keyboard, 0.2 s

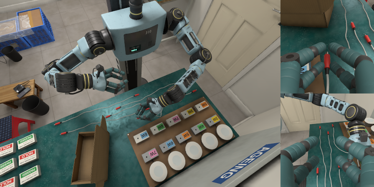R -72 496 330, 86 39 32, 34 2 -94, 27, tips 19 -21 131, 19 22 131, -19 22 131, -19 -21 131. L 12 685 229, -76 57 -31, -26 16 95, 3, tips 19 9 131, 19 -9 131, -19 -12 132, -19 11 132. Base. Camera 816, 2 88 47, 100 -2 0

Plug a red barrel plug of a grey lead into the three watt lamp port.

L> d37 r15 w1 k1 e4 l7 x1 ring 0 -1 0
